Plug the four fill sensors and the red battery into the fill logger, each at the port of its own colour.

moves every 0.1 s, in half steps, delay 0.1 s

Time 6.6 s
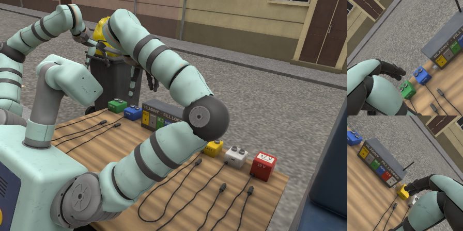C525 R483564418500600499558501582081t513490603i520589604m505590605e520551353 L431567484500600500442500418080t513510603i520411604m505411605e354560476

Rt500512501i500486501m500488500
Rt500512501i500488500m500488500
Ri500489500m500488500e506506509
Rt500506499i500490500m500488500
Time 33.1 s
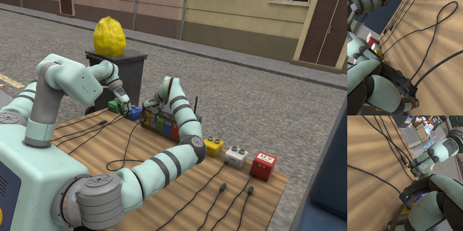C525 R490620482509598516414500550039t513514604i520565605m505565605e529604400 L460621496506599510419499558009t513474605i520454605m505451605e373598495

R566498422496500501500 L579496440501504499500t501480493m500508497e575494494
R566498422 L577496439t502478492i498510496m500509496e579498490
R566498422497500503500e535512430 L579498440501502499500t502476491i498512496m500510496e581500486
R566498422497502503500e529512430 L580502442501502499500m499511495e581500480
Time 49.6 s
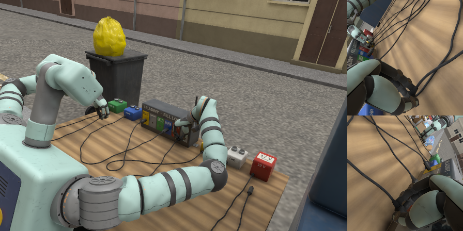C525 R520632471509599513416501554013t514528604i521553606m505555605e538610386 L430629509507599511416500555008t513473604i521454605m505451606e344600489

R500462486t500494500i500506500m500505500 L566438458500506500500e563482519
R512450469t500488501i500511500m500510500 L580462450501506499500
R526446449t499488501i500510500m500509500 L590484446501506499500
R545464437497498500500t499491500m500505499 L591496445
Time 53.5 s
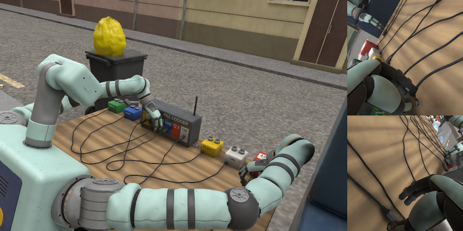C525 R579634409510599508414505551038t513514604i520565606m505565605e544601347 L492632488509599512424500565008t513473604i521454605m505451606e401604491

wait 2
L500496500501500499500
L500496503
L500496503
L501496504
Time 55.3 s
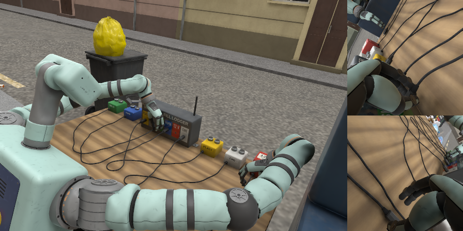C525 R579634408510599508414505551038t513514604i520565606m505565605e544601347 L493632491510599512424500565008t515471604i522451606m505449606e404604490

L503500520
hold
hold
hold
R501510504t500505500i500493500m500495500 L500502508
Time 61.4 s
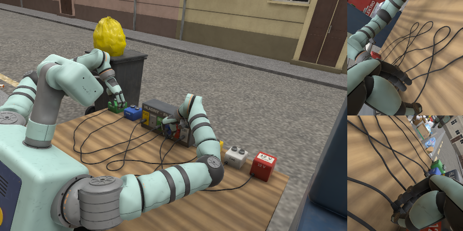C525 R508632474508599512415501552009t513526604i522546606m505549605e536610390 L449608488510599512423499564032t513483605i521438605m505438606e362592493

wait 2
R500494500499502501500
R501494504
R503494506499502501500
R506494506
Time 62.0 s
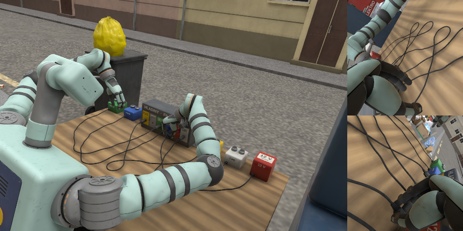C525 R508632475507599511415501553009t513526604i522546606m505549605e535609391 L449608488510599512423500564032t513483605i521438605m505438606e362592493

R503496503
hold
hold
R499498499500502500500
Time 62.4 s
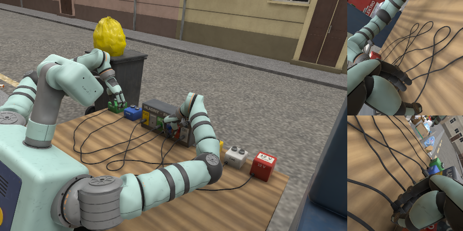C525 R509632476507599510416500554009t513526604i522546606m505549605e535609392 L449608488510599512423500564032t513483605i521438605m505438606e362592493

R500498500
R503498503
R504498504
R507498504
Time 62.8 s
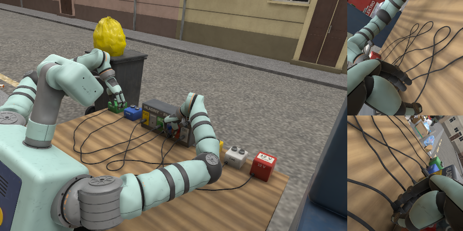C525 R509632477507599510416500554009t514526604i522546606m505549605e534609392 L449608488510599512423500564032t513483605i521438605m505438606e362592493

R510498504t501517495i496490496
R511498506t501519493i496489495m500492496
R514500509t501520493i496488495m499491496
R515500510t501521492i496486494m499490495
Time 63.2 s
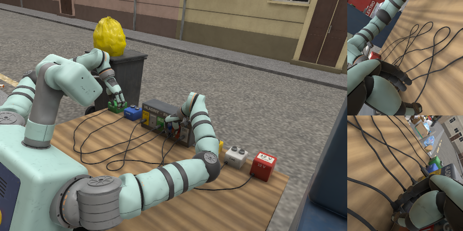C525 R510632477507599510416500554009t514527604i522547606m506550605e533609393 L449608488510599512423500564032t513483605i521438605m505438606e362592493

R518500510t501520492m499489495
R520502512i495486494
R521502513
hold
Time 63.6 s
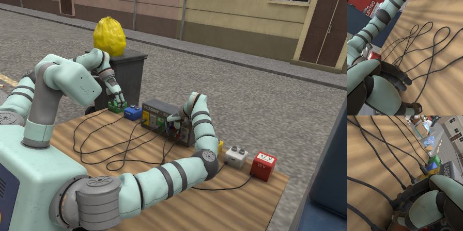C525 R512632479506599510416500554008t517529604i525548606m506551606e532608395 L449608488510599512423500564032t513483605i521438605m505438606e363592493

R514502506
hold
hold
R507502502
R501500499
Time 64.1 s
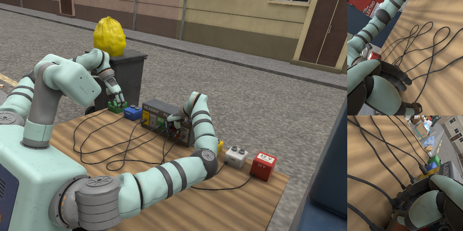C525 R512632479507599510416500554008t516529604i525548606m506551606e533608395 L449608488510599512423500564032t513483605i521438605m505438606e363592493

R499500496
R496500493
R497498494i493487495
hold
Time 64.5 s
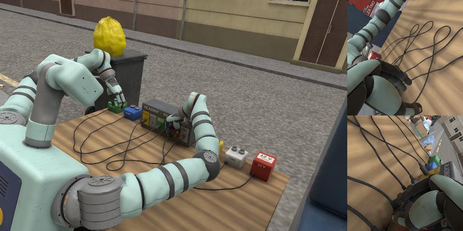C525 R511632478507599510416500554008t515528604i523547606m506550605e533608394 L450608489510599512423500564032t513483605i521438605m505438606e363592493

hold
Rt502520492m499489495
Rt502516495i497490497m499492497
R501498499t501505499i499497499m500497499
R503498500t500499500i500501500m501500500
Rt500499500m501501500
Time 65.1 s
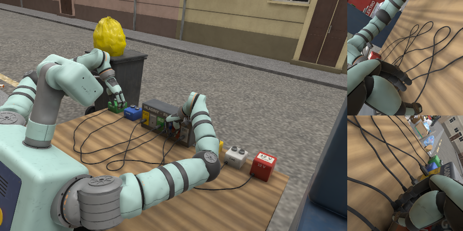C525 R511632478507599510416500554011t514527604i521549607m505551606e533608394 L449608488510599512423500564032t513483605i521438605m505438606e362592493

R501494499t500498500i500501500m500502500
R497478494t500498499i500502499m500502499
R496456487t500494500i500506499m500505499
R496436467t499490500i499514498m500509499
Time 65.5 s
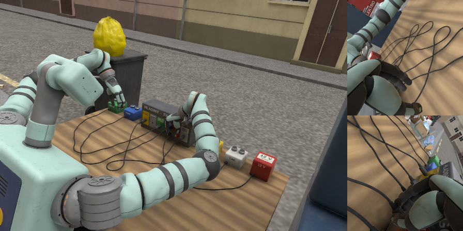C525 R511627477507599510416500554016t514524604i521551606m506554605e533606393 L450608489510599512423500564032t513483605i521438605m505438606e362592493

R496426445t499492501i499511499m500508500
R502436422t499497500
R507450407i499501500
R510462401
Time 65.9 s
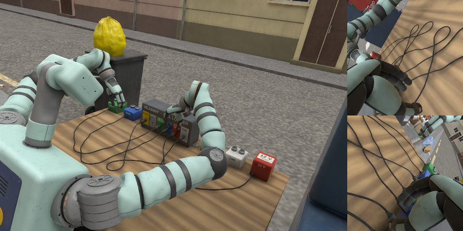C525 R512614462508599511416501555032t513517604i520562605m506561605e539600381 L449608488510599512423500564032t513483605i521438605m505438606e362592493

R510470404
R508476419
R506482438e509504458
R503486458e505504473
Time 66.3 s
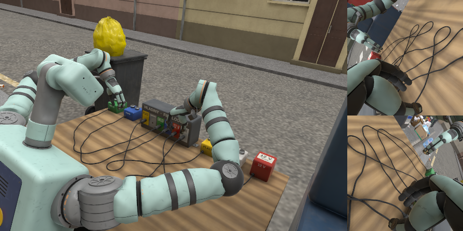C525 R514609446508599511416500555032t513518604i520562605m506562605e543600367 L450608488510599512423500564032t513483605i521438605m505438606e362592493

R502490473
hold
hold
R499498499
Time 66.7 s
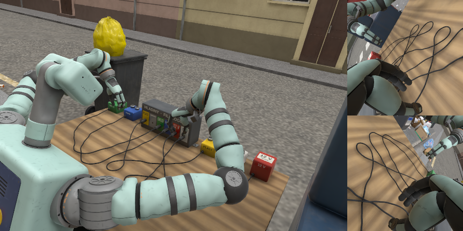C525 R515608442507599510416500554032t513518604i520562605m506562605e543599364 L450608488510599512423500564032t513483605i521438605m505438606e362592493

hold
hold
hold
hold
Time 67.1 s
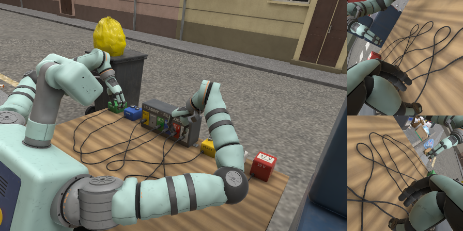C525 R515608442507599510416500554032t513518604i520562605m506562605e543599364 L450608488510599512423499564032t513483605i521438605m505438606e362592493

hold
hold
hold
hold
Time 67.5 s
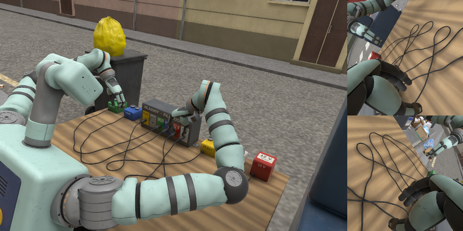C525 R515608442507599510416500554032t513518604i520562605m506562605e543599364 L450608488510599512423499564032t513483605i521438605m505438606e362592493

done
